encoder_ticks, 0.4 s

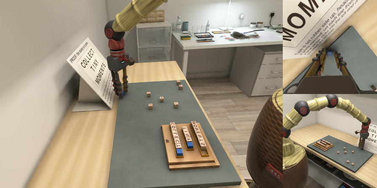R joints 48 46 21 58 0 55 14, 533 -558 49, 0 0 -100, -88 -47 0, 32. Torso joints 172. Camera 703 157 472, -30 -80 -53, -93 38 -5
2594,2568,2284,2707,2047,2679,2205,32,172

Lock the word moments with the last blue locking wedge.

2594,2568,2284,2707,2047,2679,2205,0,172
